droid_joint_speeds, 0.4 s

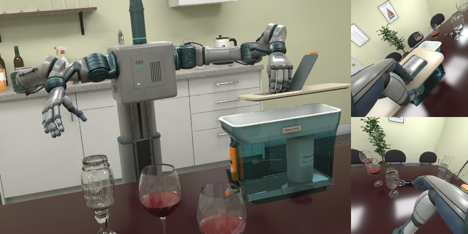R joints 136 96 54 113 50 70 -125, 551 -405 283, 31 40 -86, 75 -66 -3, 93, tips 15 -20 117, 22 114 113, 4 115 117, -12 115 114, -28 111 91. L joints 87 62 108 86 -66 -72 20, 644 264 307, 6 -15 -99, -91 40 -12, 20, tips 19 -26 122, 21 -62 123, 6 -58 122, -13 -53 118, -28 -57 107. Torso joints 795. Camera 1823 -589 572, -90 37 -23, 40 91 -8

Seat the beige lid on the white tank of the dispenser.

[0.00, 0.00, 0.00, 0.00, 0.00, 0.00, 0.00, 0.00, 0.000, 0.000, 0.000, 0.000, 0.000, 0.000, 0.000, 0.000, 0.000, 0.000, 0.000, 0.000, 0.000, 0.000, 0.000, 0.11, -0.70, -0.11, -0.55, -0.19, -0.01, 0.16, 0.95, 0.000, 0.000, 0.000, 0.000, 0.000, 0.000, 0.000, 0.000, 0.000, 0.000, 0.000, 0.000, 0.000, 0.000, 0.000, 0.000]
